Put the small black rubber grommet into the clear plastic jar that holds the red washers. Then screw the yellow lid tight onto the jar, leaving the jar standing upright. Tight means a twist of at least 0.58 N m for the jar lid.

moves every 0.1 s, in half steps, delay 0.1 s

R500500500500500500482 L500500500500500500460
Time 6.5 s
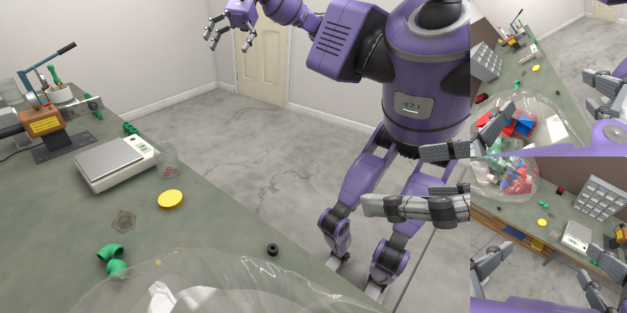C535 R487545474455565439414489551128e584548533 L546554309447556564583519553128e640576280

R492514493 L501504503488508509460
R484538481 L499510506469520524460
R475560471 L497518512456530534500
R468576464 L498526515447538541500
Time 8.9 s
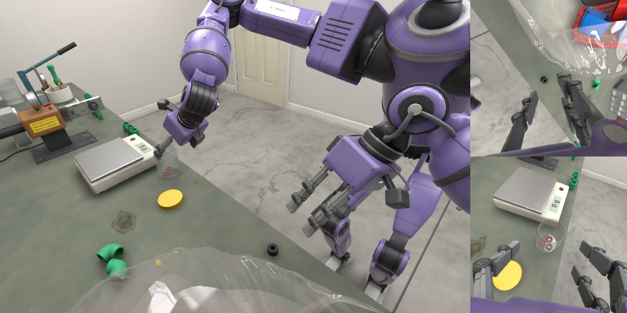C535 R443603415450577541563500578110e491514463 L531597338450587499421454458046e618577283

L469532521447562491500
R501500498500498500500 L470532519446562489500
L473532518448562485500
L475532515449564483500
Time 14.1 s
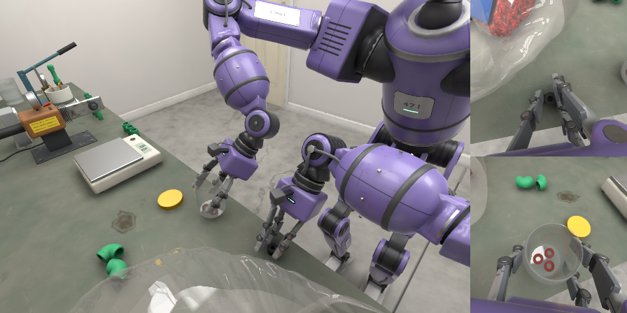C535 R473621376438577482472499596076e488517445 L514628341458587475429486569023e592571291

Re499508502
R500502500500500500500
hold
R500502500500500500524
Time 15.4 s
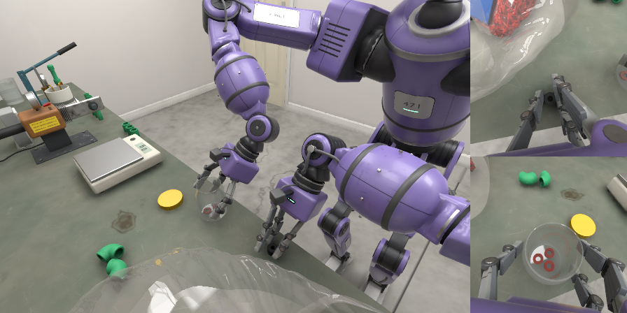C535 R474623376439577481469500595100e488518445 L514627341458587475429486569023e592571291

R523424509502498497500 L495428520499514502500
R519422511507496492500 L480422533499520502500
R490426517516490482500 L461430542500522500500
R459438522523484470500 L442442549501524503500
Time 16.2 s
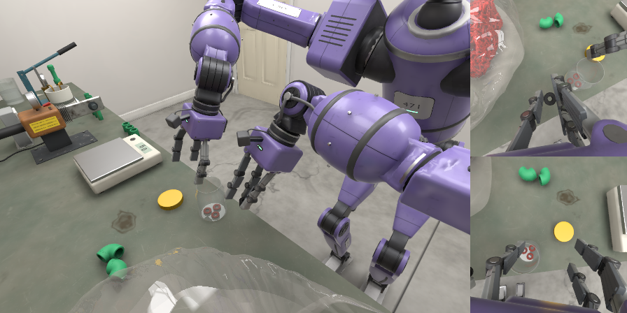C535 R464599383466594490453493588094e493513468 L498603357450586487452485586023e578557297

R414524523517476464500 L427470552499524506500
R429540518512478468500 L429474548499522506500
R453556512508486479500 L437486542500522507500
R474566505502492492500 L449498535500522507500
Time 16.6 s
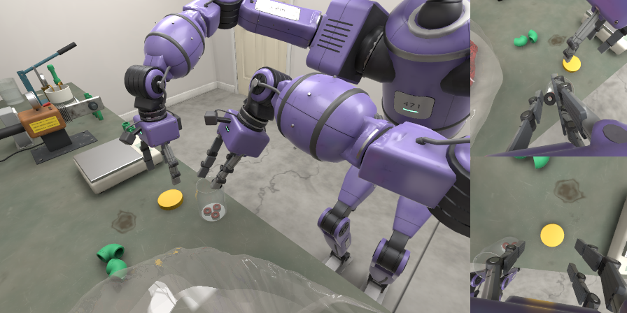C535 R443606388498600499436499576094e490513455 L479596370446584497470485594023e567553306

R489562503 L471514520499516506500
R498548503502500501500 L490522508500510504500
R502526501 L499518502
hold
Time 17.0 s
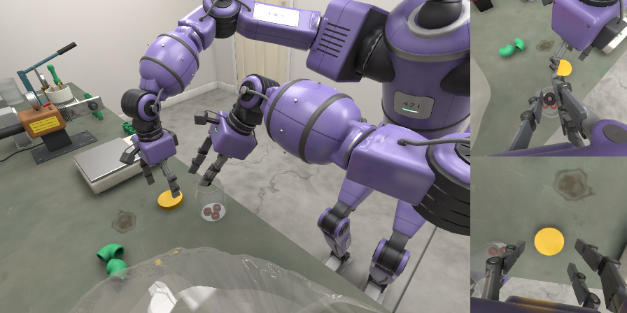C535 R441618389501600501434500575094e488518447 L474599374443582503481484597023e565554309

R500500500499500502500
hold
hold
R500518500 L498500499500500500519
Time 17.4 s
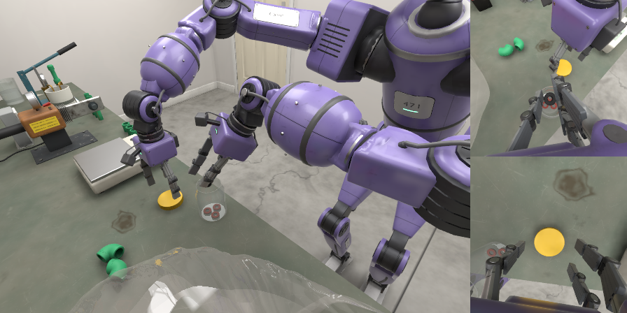C535 R441619388500600500434500575094e488518447 L474600374443582503482484597023e565555309

R500536500 L500500500
R500544500 L500500500
R499542497
R498534499e495522492
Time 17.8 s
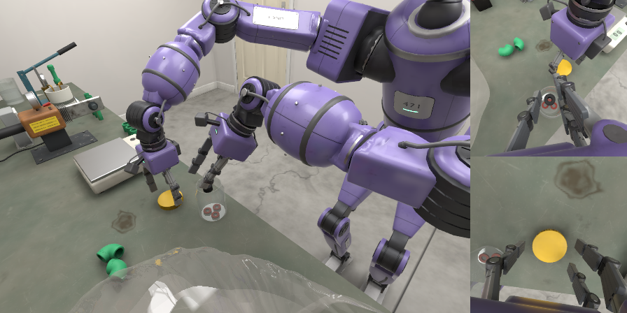C535 R441626388500600500434500575094e487521444 L474600374443582503482484597038e565555309

R500524500e498514499
R501512503
hold
hold
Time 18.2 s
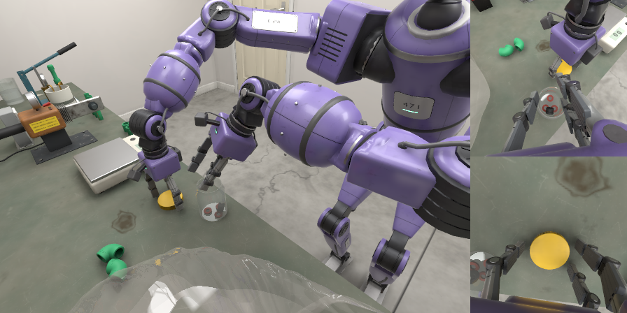C535 R441631388500600500434500575094e486524443 L474599374443582503482484597042e565555309

R500500500
R500500500498500499461 L503500502499500502540
L520498505496500511540
R500500500500500500500 L541496509492498521540
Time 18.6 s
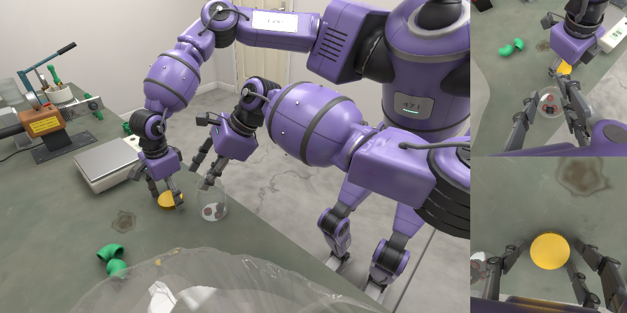C535 R441631388500600500434500575094e486524443 L475599374441581502482484597042e565555309

L563506515487496529540
L573524518486496536540
L559550519484496537540
L537576516486494536527
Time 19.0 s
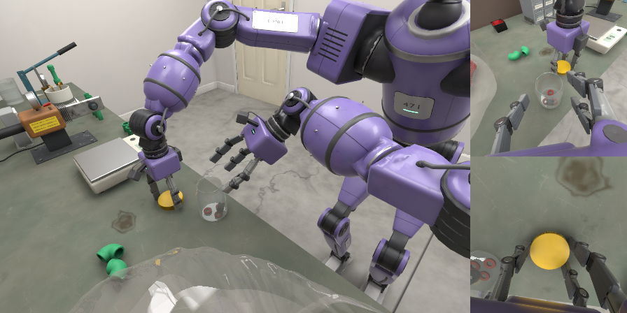C535 R441631388500600500434500575070e486524443 L487601377426567494482489598083e570561305

L509584512486494536500
L485578505484494537500
L462558498483496536500
L449536492484496535500
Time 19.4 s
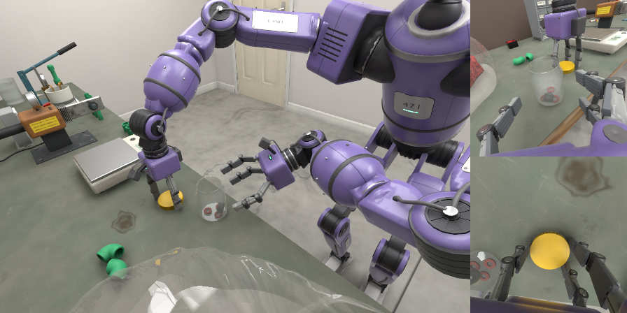C535 R441631388500600500434500575070e486524443 L489620379410539483480496598110e573579310

L446520489489496526500
L452512490492498516500
L460506490495498509500
L467504492
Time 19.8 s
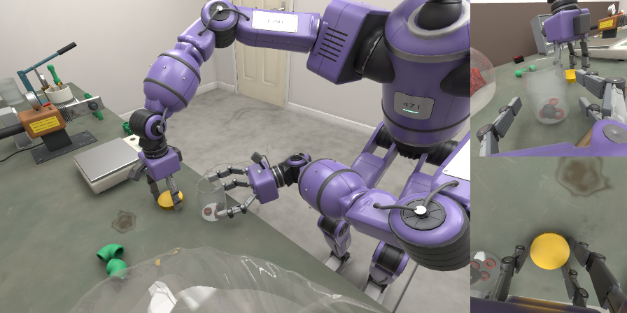C535 R441631388500600500434500575070e486524443 L478624377405521478478500597110e572586317

L481502493
hold
L500500500
hold
R500496500 L500500500500500500460
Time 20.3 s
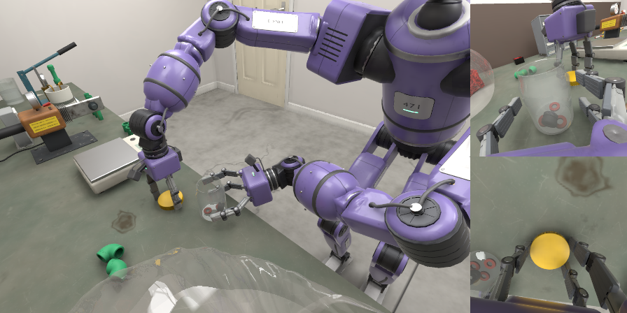C535 R441631388500600500434500575070e486524443 L474625376405521478477500597110e571586319

R500472500 L500500500500500500460
R500444500 L500500500500500500460
R500418500
R500408500501498498500 L500500500500500500463
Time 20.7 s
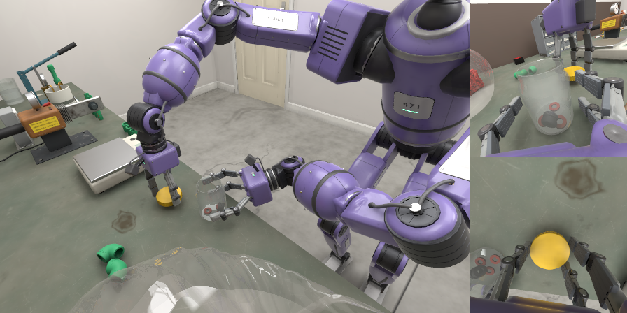C535 R441624388500600500434500575070e487521445 L474625376405521478477500597103e571586319

R505420499501484498500
R509438496501464498500
R516450493500442496500e504494516
R522460490501426494500e503498511
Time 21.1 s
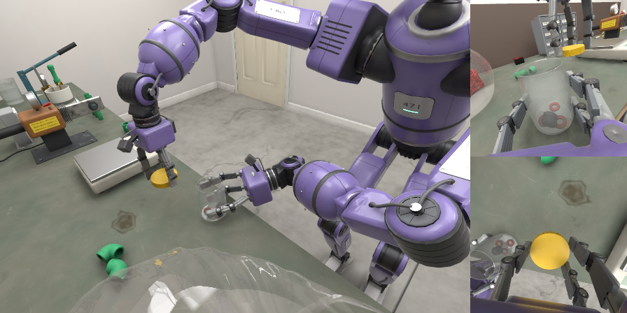C535 R442606388500600500424500565070e489514451 L474625376405521478477500597077e571586319

R528468489501420494500e503496507
R534472486499416495500
R540480484497416493500
R544486482497416493500
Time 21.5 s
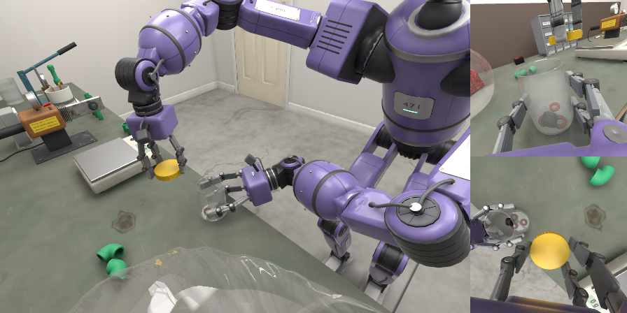C535 R447599386503600501402503518070e490514453 L474625376405521478477500597076e571586319

R546494481497416493500
R545498480495416492500
R544498482495416492500e498506499
R541500483492416493500
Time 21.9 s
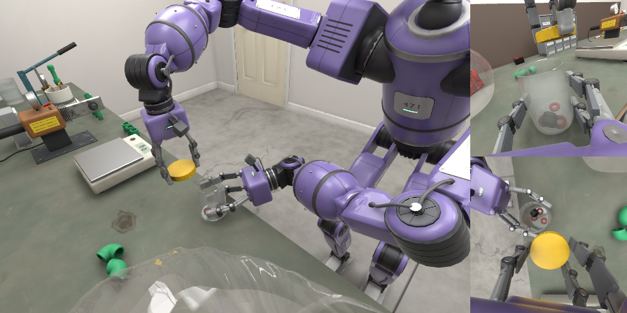C535 R458597381508600502416508447070e490513453 L474625376405521478477500597076e571586319

R537502485492416493500
R534502486492418493500
R531504488491418492500
R527506490491416492500
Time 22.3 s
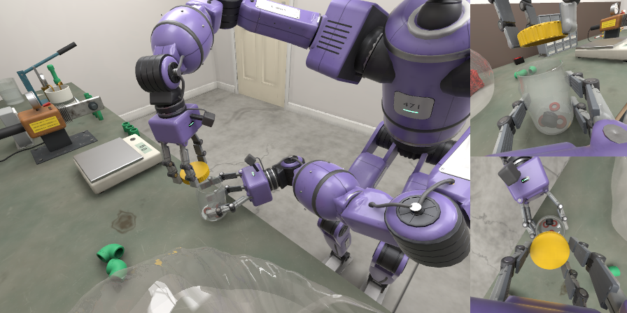C535 R467597378511599503466506406070e490513452 L474625376405521478477500597076e571586319

R521510492491416492500e496512495
R513512494489420491500
R504512498490430494500
R501510498491444495500
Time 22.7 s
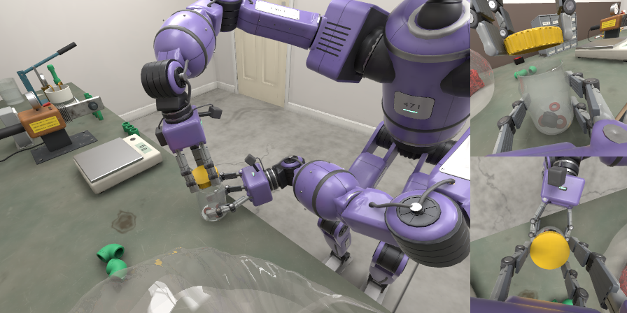C535 R472599376516599504529499404070e489515451 L474625376405521478477501597076e571586319

R502506501495468497500
R500502500498490499500
hold
hold
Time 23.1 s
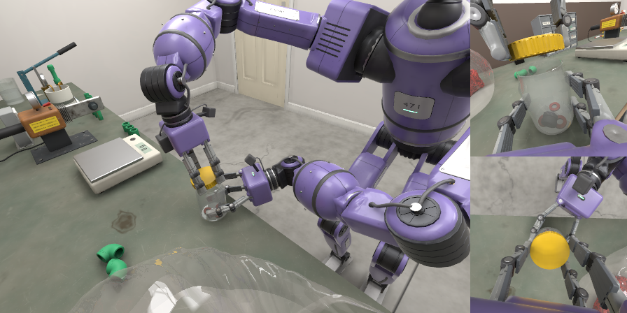C535 R472600376517598504554494416070e489516450 L474625376405521478477501597076e571586319

R500508500500500500500
R501518498
R503518499
R503510502
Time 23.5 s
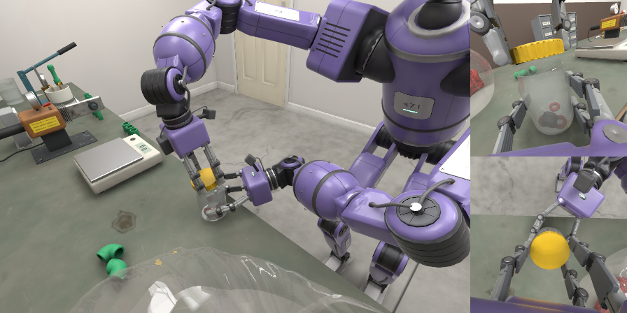C535 R472602376517598504554494416070e488516449 L474625376405521478477501597076e571586319

R508506502
R511504502
R511502502
R510502503499500502500
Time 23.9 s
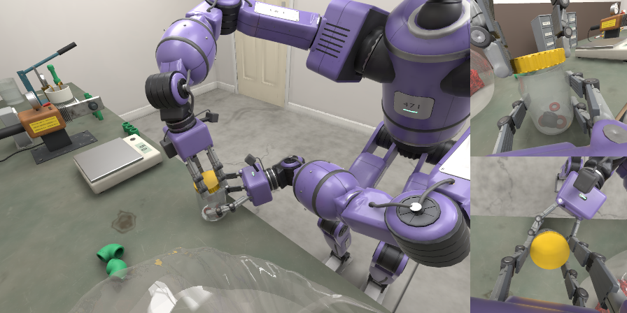C535 R473604376517599504554494416070e488517450 L474625376405521478477501597076e571586319

R510504503498498508500
R511506502496498514500
R506508501496500519500
R504508500497500517500
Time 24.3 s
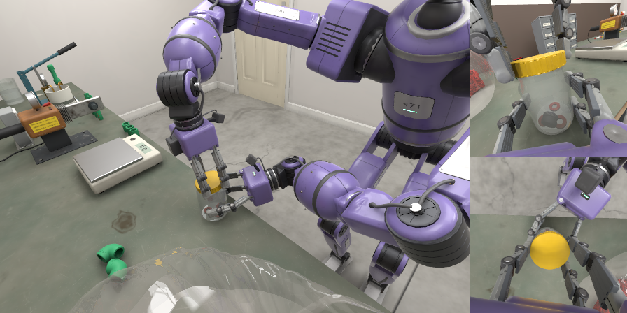C535 R475604376508600502554497416070e489516453 L475624376405520478477500597076e571586319

R498510499499500509500
R494512499
R494510499500500500500
hold
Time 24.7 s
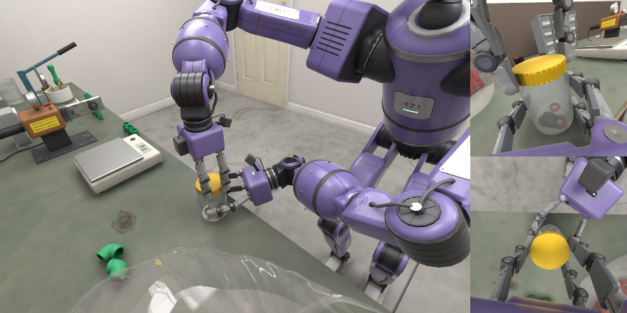C535 R474606376500600501554500416070e489515454 L474625376405521478477501597076e571586319

hold
R499506502499544502500e499508506
R499506502499588502500
R499506502500602500500
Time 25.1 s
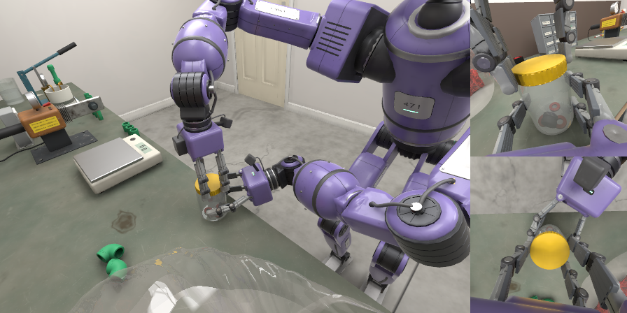C535 R474606376500600500543500409070e489516454 L474625376405521478477501597076e571586319

R499506502500602500500
R502506501499604502500
R502506501499604502500e500500500
R502506501500604500500
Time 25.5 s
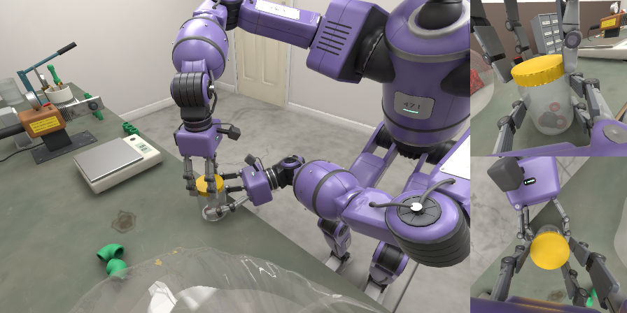C535 R475606377500600500466500406070e490514454 L474625376405521478477501597076e571586319

R500506500500604500500
R500506500500602500500e500500500
R500506500500602500500
R500506500500604500500
